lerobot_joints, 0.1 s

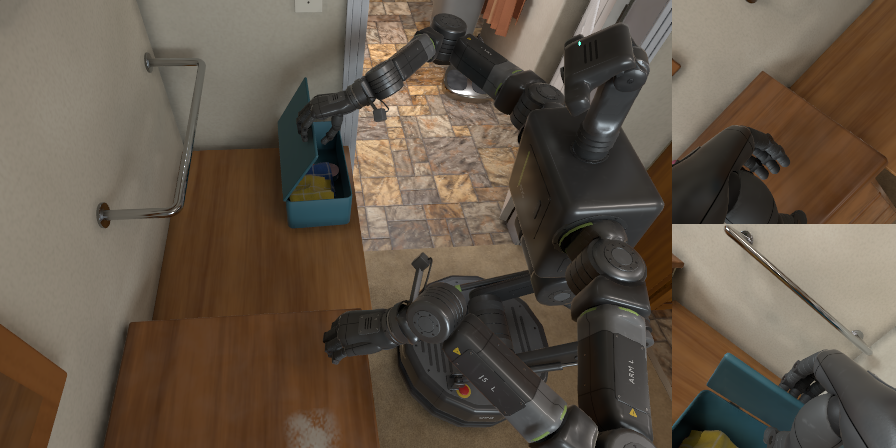R joints 104 58 -88 115 49 -61 60, 580 -213 262, 32 4 -95, 94 12 33, 35, tips 15 22 124, 21 71 125, 4 71 125, -12 73 121, -28 74 109. L joints 101 75 -79 119 74 -72 39, 481 313 238, 0 0 -100, -99 12 0, 50, tips 15 -14 124, 21 -79 125, 4 -80 125, -13 -80 121, -27 -81 110. Torso joints 196. Base. Camera 544 628 1021, -2 -60 -80, -100 -1 3
{"right_j1.pos": 103.8, "right_j2.pos": 58.3, "right_j3.pos": -87.6, "right_j4.pos": 115.1, "right_j5.pos": 49.4, "right_j6.pos": -61.0, "right_j7.pos": 60.3, "right_grip.pos": 36, "right_thumb_x.pos": 14.9, "right_thumb_y.pos": 21.7, "right_thumb_z.pos": 124.5, "right_index_x.pos": 21.0, "right_index_y.pos": 71.4, "right_index_z.pos": 125.1, "right_middle_x.pos": 4.2, "right_middle_y.pos": 71.5, "right_middle_z.pos": 125.1, "right_ring_x.pos": -12.1, "right_ring_y.pos": 72.7, "right_ring_z.pos": 121.4, "right_little_x.pos": -27.8, "right_little_y.pos": 74.2, "right_little_z.pos": 109.2, "left_j1.pos": 100.6, "left_j2.pos": 75.2, "left_j3.pos": -79.0, "left_j4.pos": 119.1, "left_j5.pos": 74.3, "left_j6.pos": -71.7, "left_j7.pos": 39.1, "left_grip.pos": 52, "left_thumb_x.pos": 14.8, "left_thumb_y.pos": -14.3, "left_thumb_z.pos": 124.0, "left_index_x.pos": 21.1, "left_index_y.pos": -79.0, "left_index_z.pos": 124.8, "left_middle_x.pos": 3.6, "left_middle_y.pos": -79.6, "left_middle_z.pos": 125.2, "left_ring_x.pos": -12.8, "left_ring_y.pos": -79.5, "left_ring_z.pos": 121.5, "left_little_x.pos": -27.2, "left_little_y.pos": -81.3, "left_little_z.pos": 109.6, "t1.pos": 196.4, "forward.pos": 0.0, "left.pos": 0.0, "turn_left.pos": 0.0}

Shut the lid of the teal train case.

{"right_j1.pos": 102.8, "right_j2.pos": 59.5, "right_j3.pos": -87.6, "right_j4.pos": 117.0, "right_j5.pos": 47.1, "right_j6.pos": -60.5, "right_j7.pos": 61.8, "right_grip.pos": 36, "right_thumb_x.pos": 15.0, "right_thumb_y.pos": 22.0, "right_thumb_z.pos": 124.8, "right_index_x.pos": 20.9, "right_index_y.pos": 71.4, "right_index_z.pos": 125.5, "right_middle_x.pos": 4.3, "right_middle_y.pos": 70.8, "right_middle_z.pos": 124.8, "right_ring_x.pos": -12.1, "right_ring_y.pos": 72.5, "right_ring_z.pos": 121.3, "right_little_x.pos": -27.7, "right_little_y.pos": 74.1, "right_little_z.pos": 109.2, "left_j1.pos": 100.6, "left_j2.pos": 75.2, "left_j3.pos": -79.0, "left_j4.pos": 119.1, "left_j5.pos": 74.3, "left_j6.pos": -71.7, "left_j7.pos": 39.1, "left_grip.pos": 52, "left_thumb_x.pos": 14.8, "left_thumb_y.pos": -14.3, "left_thumb_z.pos": 124.0, "left_index_x.pos": 21.1, "left_index_y.pos": -79.1, "left_index_z.pos": 124.8, "left_middle_x.pos": 3.7, "left_middle_y.pos": -79.6, "left_middle_z.pos": 125.1, "left_ring_x.pos": -12.8, "left_ring_y.pos": -79.7, "left_ring_z.pos": 121.5, "left_little_x.pos": -27.2, "left_little_y.pos": -81.5, "left_little_z.pos": 109.6, "t1.pos": 196.4, "forward.pos": 0.1, "left.pos": 0.0, "turn_left.pos": 0.0}
